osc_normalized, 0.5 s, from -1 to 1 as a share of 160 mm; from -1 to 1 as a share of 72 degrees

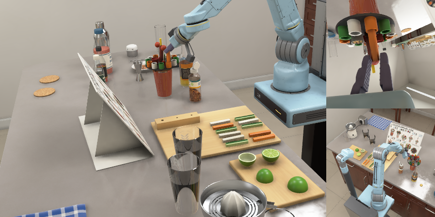R 589 -23 228, 46 -59 -66, 79 61 0, 17. Base. Camera 930 1490 714, -18 -89 -43, -97 23 -8

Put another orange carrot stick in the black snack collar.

[-0.105, 0.480, -0.057, 0.122, 0.264, 0.156, 0.52, 0.000, 0.000, 0.000]
